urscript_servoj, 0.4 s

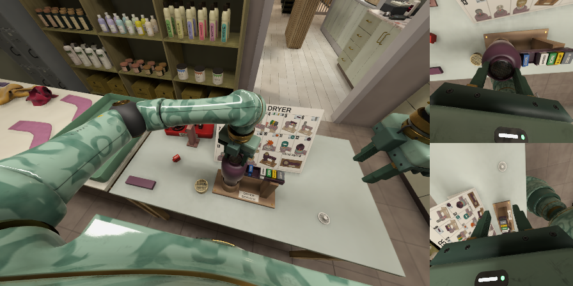R joints 104 71 -89 127 138 -117 7, 357 -303 335, -1 1 -100, -100 2 1, 48. L joints 74 13 -79 103 115 -124 -70, 389 2 225, 0 -1 -100, -34 -94 1, 51. Torso joints 392. Base. Head 12 52. Camera 122 16 641, 60 13 -79, 21 -98 0
servoj([1.8069, 1.2404, -1.5587, 2.2163, 2.4107, -2.0461, 0.1183]) # right
rq_move(143) # right
servoj([1.2994, 0.2336, -1.3720, 1.8023, 2.0149, -2.1690, -1.2220]) # left
rq_move(136) # left
set_torso([0.392])
set_base([0.000, 0.000, 0.0000])
set_head([0.2097, 0.9085])

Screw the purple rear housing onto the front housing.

servoj([1.2906, 0.2330, -1.3652, 1.8071, 2.0109, -2.1776, -1.2790]) # left
rq_move(161) # left
set_base([0.000, 0.000, -0.0001])
set_head([0.2079, 0.9075])
